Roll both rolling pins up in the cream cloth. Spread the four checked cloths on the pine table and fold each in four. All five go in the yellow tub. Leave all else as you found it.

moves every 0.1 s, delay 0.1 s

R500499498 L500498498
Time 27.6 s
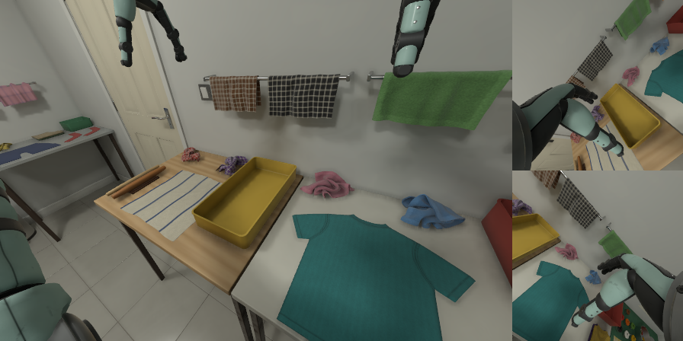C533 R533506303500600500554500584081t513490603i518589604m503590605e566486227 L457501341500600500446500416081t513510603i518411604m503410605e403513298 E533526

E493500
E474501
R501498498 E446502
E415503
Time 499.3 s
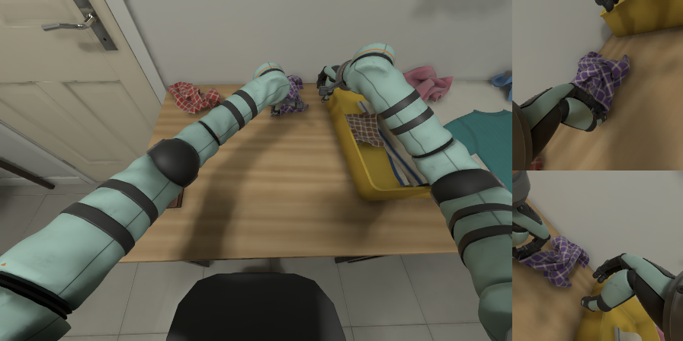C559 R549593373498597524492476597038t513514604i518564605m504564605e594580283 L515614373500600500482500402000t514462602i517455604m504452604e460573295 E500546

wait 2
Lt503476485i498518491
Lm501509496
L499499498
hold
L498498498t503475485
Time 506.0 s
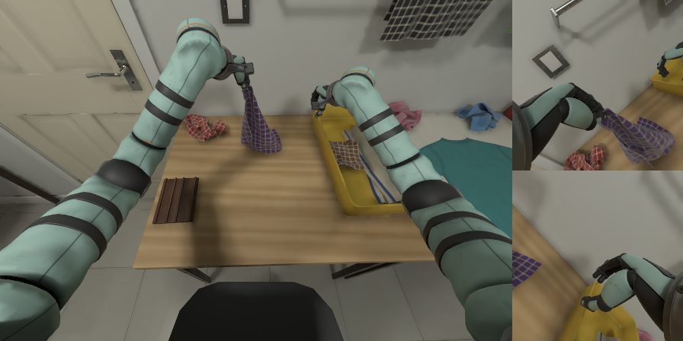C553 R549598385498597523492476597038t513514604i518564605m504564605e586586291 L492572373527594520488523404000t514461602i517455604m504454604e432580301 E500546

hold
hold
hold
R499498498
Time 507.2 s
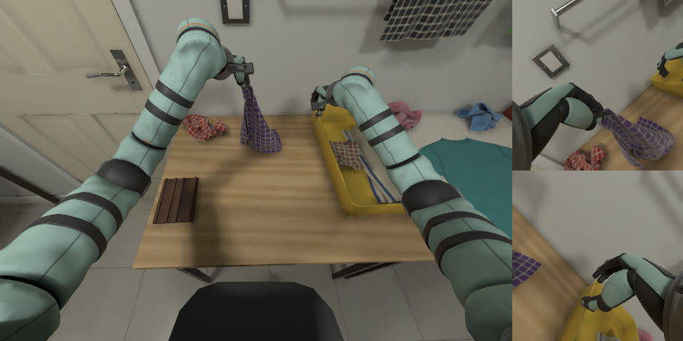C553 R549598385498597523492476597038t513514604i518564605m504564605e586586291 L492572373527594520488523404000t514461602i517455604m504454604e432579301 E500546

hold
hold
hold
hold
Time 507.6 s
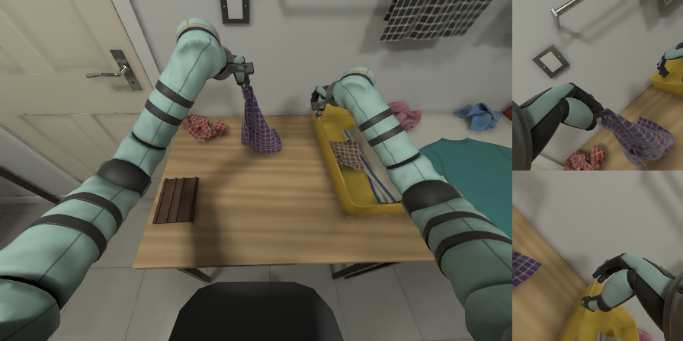C553 R549598385498597524492476597038t513514604i518564605m504564605e586586291 L492572373527594520488523404000t514461602i517455604m504454604e432579301 E500546

R499497497501500502500 L499496498501502502500
R499497494501500504500t500505500i500497500m500499500 L499494497502505505500
R498497492501501506500t500502500i500499500 L500493496504507508500
R498497490501500508500t500504500i500498500 L500492495505509509500
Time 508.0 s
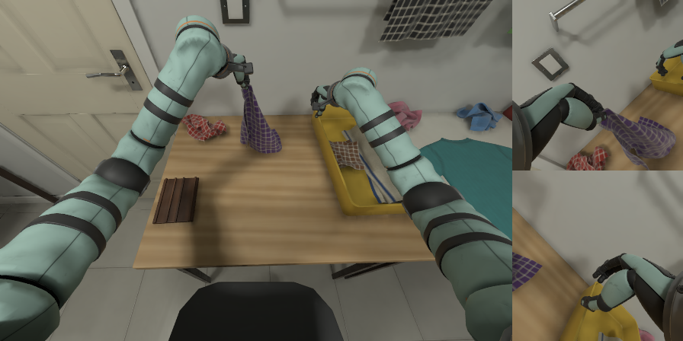C553 R549598384495597524492475597037t513515604i518564605m504564605e586587290 L491571373525595520484524404000t514461602i517455604m504454604e432579301 E500546

R498497490500500509500t500499500i500500501m500499500 L499491495505510510500
R498497490500500509500t500499500i500501500m500501500 L498491495505510510500
R497496490501500508500t500499500i499500500m500499500 L498491496505509510500
R497497490501500508500i500499500 L499491496505509510500
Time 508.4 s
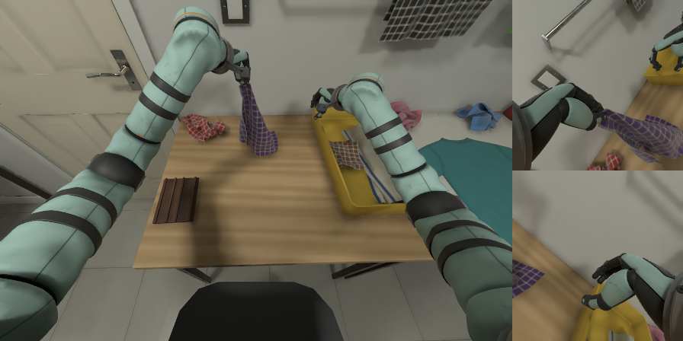C553 R548597380483595525496474596034t513516604i518563606m504563605e589590286 L491568371513596525466528410000t514461602i517455604m504454604e430576302 E500546

R498497490500500509500 L499491495505509511500
R498497490500500509500 L499492495505509511500
R498497490500501509500 L499492495505510510500
R497496490500501509500 L499491495505510510500
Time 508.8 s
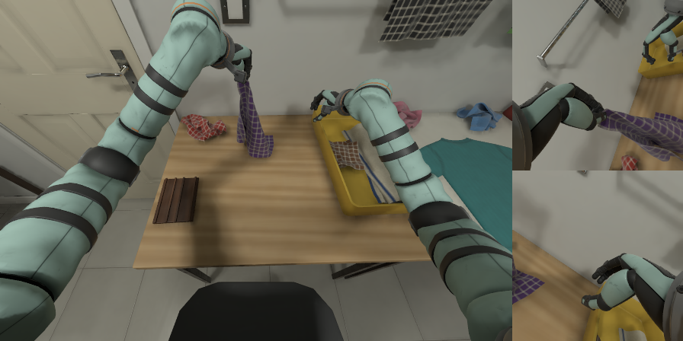C553 R546596376470592526500473596033t513516604i518562606m504562605e591594282 L490565370501595531450528418000t514461602i517455604m504454604e428572303 E500546

R497497489500501509500 L499491495505509510500
R497497489500501509500 L498491495505509511500
R497497490501501509500 L498492495505509511500
R497497490501501509500 L499492495505509510500
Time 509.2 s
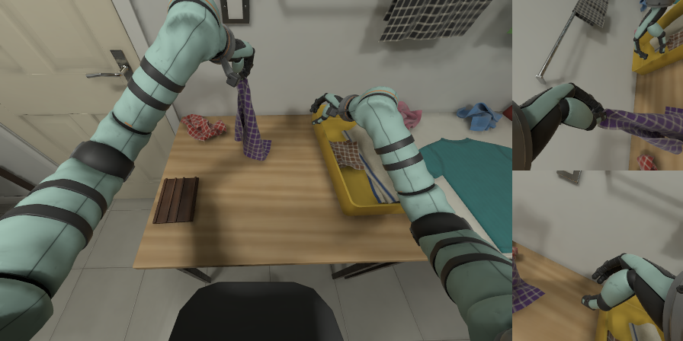C553 R545595372458587527506473596033t513516604i518562606m504562605e592597278 L489562369491592539434524429000t514461602i517455604m504454604e427569304 E500546

R497497490500501509500 L499491495505508510500i499521489
R497497490500501509500 L498492495505508511500t503476485
R497497490500501509500 L498492495505509511500
R497497489500502510500 L498492495504509511500
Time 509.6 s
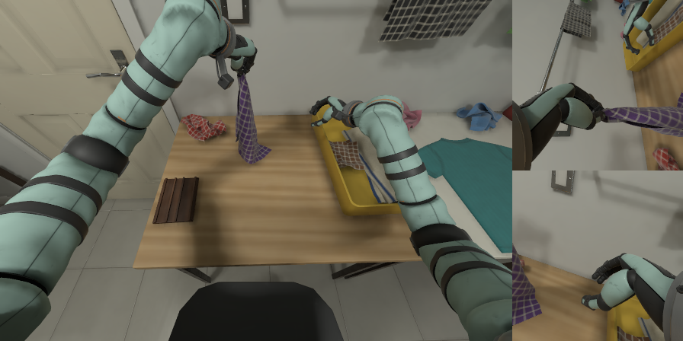C553 R544594368447580528511473596033t513516604i518562606m504562605e592601274 L489559368482586548422518440000t513458601i518454605m504459602e425566305 E500546

R497498489500502509500 L498492495504509511500
R497498490500502509500 L499492495505508511500
R497497490500502510500 L499491495505508511500
R497497490500502509500 L498491495504509511500t504479487
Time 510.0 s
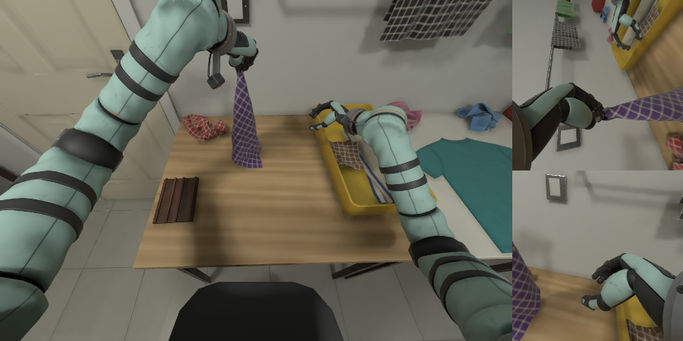C553 R542594364437571530518475595033t513516604i518562606m504562605e592605269 L488555366475578557412507452000t513456600i518453605m504458602e424563305 E500546

R497497489500502509500 L498492495504509511500
R497498489500502510500 L498492494504508511500
R496497490500502509500 L498492494504508511500
R497497490500502509500 L498492495504509512500
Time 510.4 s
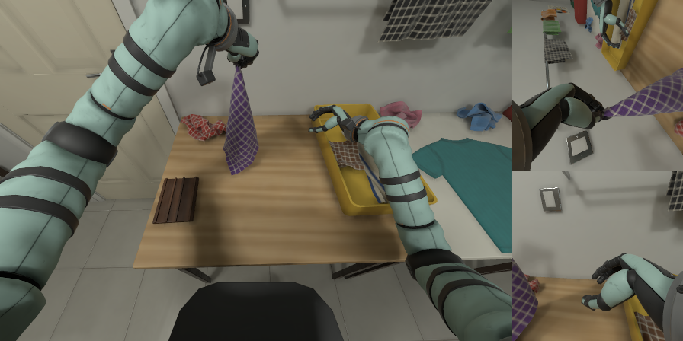C553 R541593360428561532524479595033t513516604i518562606m504562605e590610264 L488552365471569566407494465000t513456600i518453605m504457602e423559306 E500546

R497498489500502509500 L498492496504509512500
R497498489500503509500 L498492495504508511500
R496498489500503510500 L498492494504508511500
R496497489501503510500 L497492495504508511500
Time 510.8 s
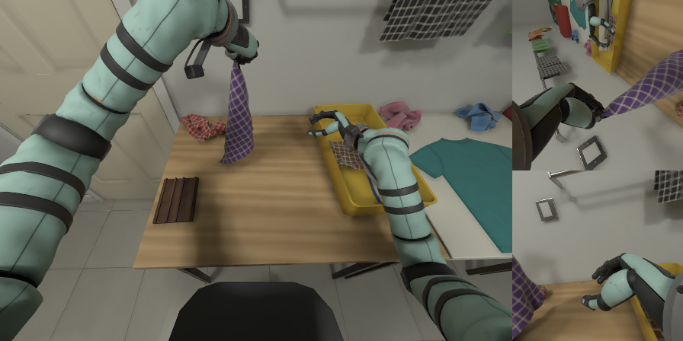C553 R540592356421551535531483593033t513516604i518562606m504562605e587614259 L487549363469559574405479477000t513456600i518453605m504457603e422556306 E500546

R497497489501503509500 L497492495504508511500
R496498489500503509500 L498492495504509512500
R496498489500503510500 L498492495504509512500
R496498489501503509500 L497491495504508511500
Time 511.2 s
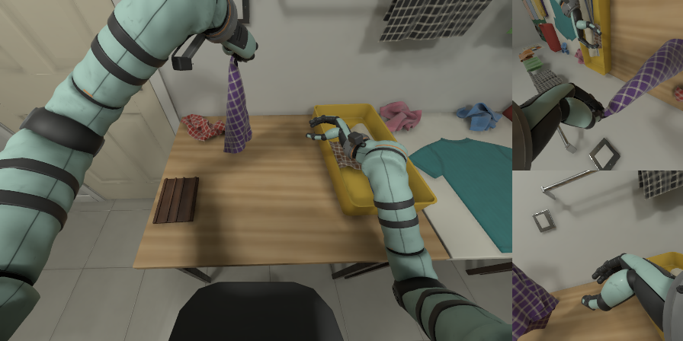C553 R538591351417538540538487592033t513516604i518562606m504562605e583619253 L486546362469549582408463487000t512456600i518453605m504457603e421553306 E500546

R496497489501503509500 L497491495504508511500
R496497489500503509500 L498492495503508512500
R497497489500503509500 L498492495503508512500
R497498489501503509500e488507486 L497492496503508512500e501497500
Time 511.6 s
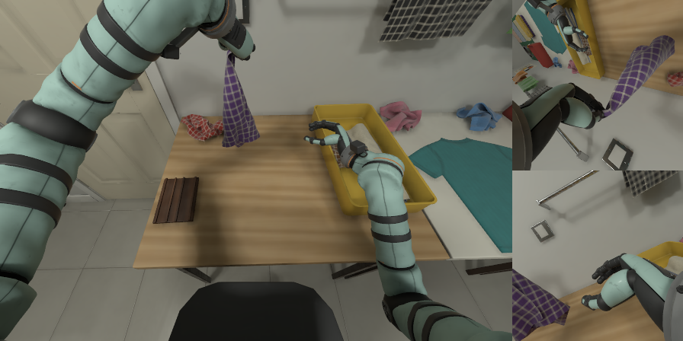C553 R536590347414526544544492590033t513516604i518562606m504562605e577623246 L485542361473538588415448496000t512456600i518453605m504457603e420550306 E500546

R496498489501504509500e493505486 L497491495503508512500
R496498489501504509500e498503487 L498491495503508511500
R497497491501503507500e499502490 L498493496503507509500
R497498494500502505500e498501494 L498495497502505507500
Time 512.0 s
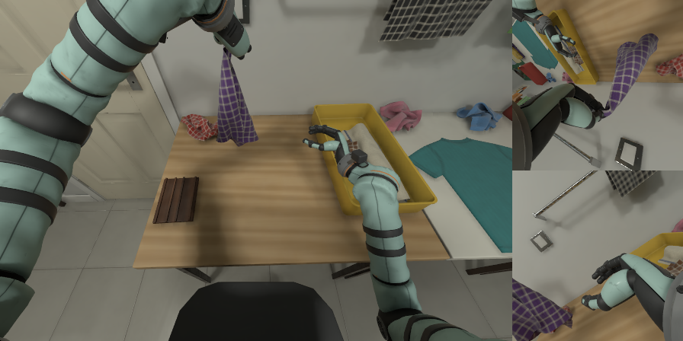C553 R535589343414513549550498587033t513516604i518562606m504562605e573625240 L485539359478529593425433504000t512456600i518453605m504457603e420547306 E500546

R498499496500501503500e499501497 L499496498
Re500500499
R500498499
hold
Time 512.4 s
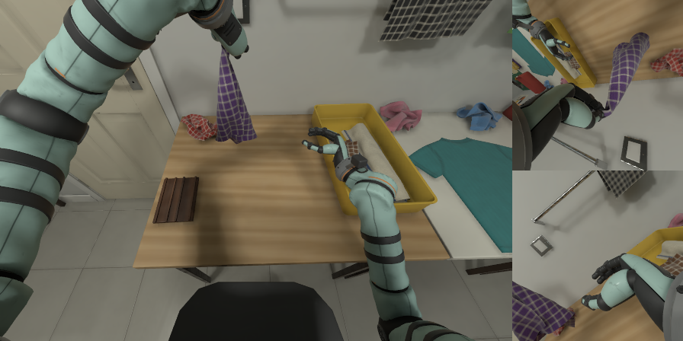C553 R534589341415509551551500586033t513516604i518562606m504562605e573626237 L484537359481527594430429506000t512456600i518453605m504457603e420546306 E500546

hold
hold
R499499499
hold
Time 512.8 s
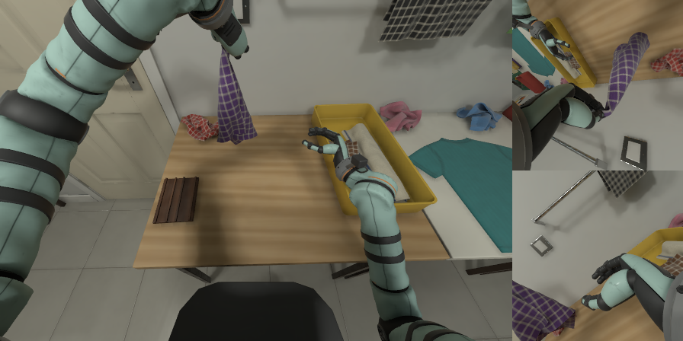C553 R534589341414509551551500586033t513516604i518562606m504562605e573626238 L484538359481527594430429506000t512456600i518453605m504457603e420546306 E500546

R499499499
hold
hold
hold
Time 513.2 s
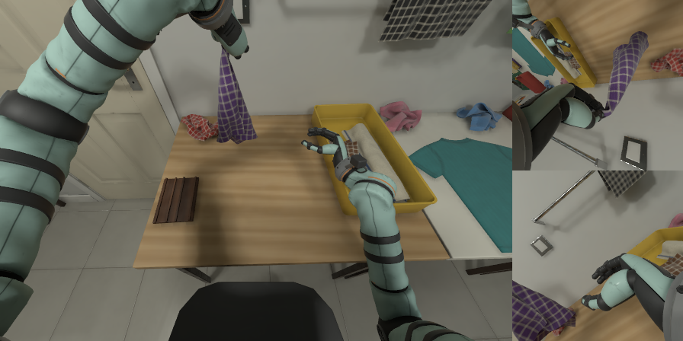C553 R534589341414509551551500586033t513516604i518562606m504562605e572626237 L484538359481527594430429506000t512456600i518453605m504457603e420546306 E500546

hold
hold
hold
hold
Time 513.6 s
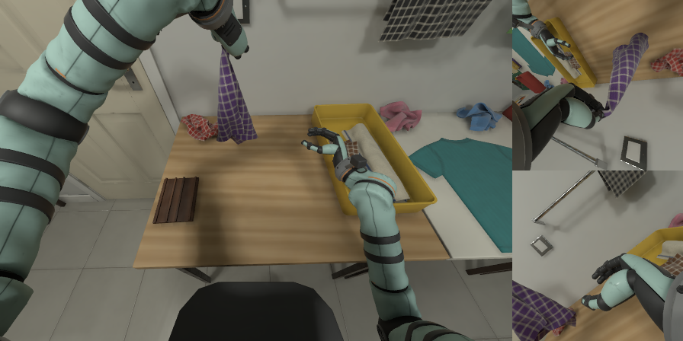C553 R534589341414509551551500586033t513516604i518562606m504562605e572626237 L484538359481527594430429506000t512456600i518453605m504457603e420546306 E500546

hold
hold
hold
hold
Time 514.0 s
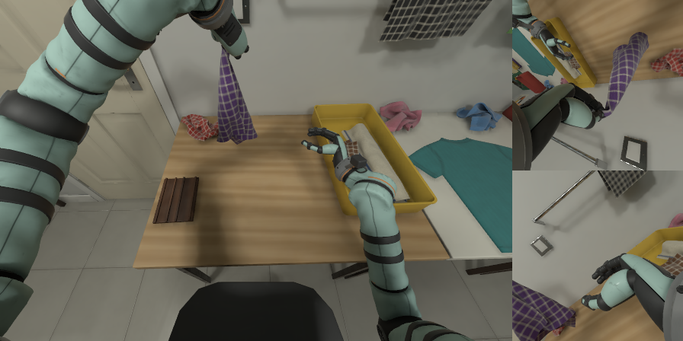C553 R534589341414509551551500586033t513516604i518562606m504562605e572626237 L484538359481527594430429506000t512456600i518453605m504457603e420546306 E500546

hold
R492499502501499501500e501499505
R484500505t500501500e501499509
R477502508501499502500e500498513
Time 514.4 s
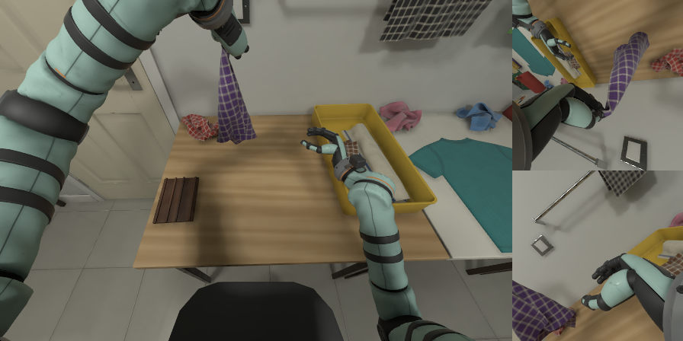C553 R533589342414508551551500586033t513516604i518562606m504562605e572626238 L484538359481527594430429506000t512456600i518453605m504457603e420546306 E500546

R472503511501498503500i500499500e497498515
R469503511502498502500e495497517
R468503510502499502500e493497517
R469502509501499503500m500499500e491497517
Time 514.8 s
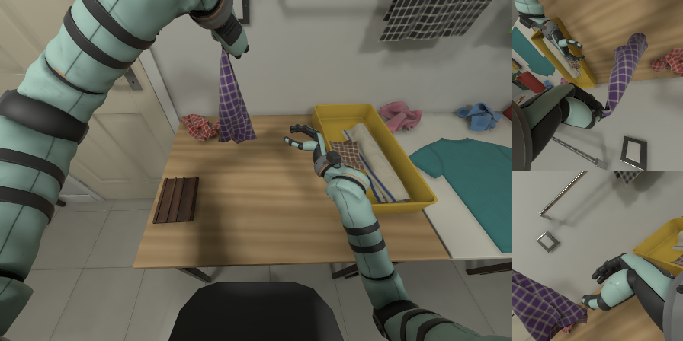C553 R521591347413504549549499587032t513517604i518561606m504562605e571625244 L484538359481527594430429506000t512456600i518453605m504457603e420546306 E500546

R469502509501498503500t500501500e485498515
R469502510502499503500e477499513
R470501509502499502500e473499510
R475500506501499502500e477499508
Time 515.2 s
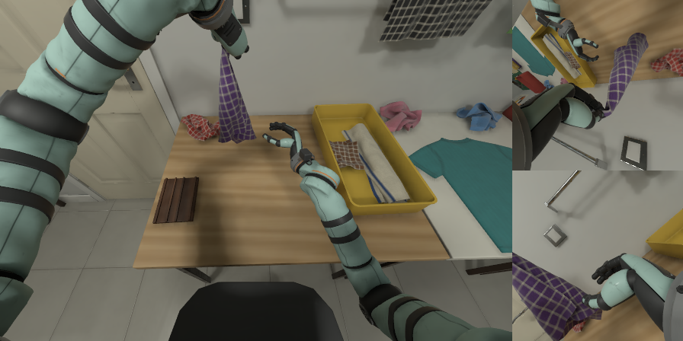C553 R507592352412499547547500588031t513517604i518561606m504561605e564624250 L484538359481527594430429506000t512456600i518453605m504457603e420546306 E500546

R482500504
R491499502
hold
hold
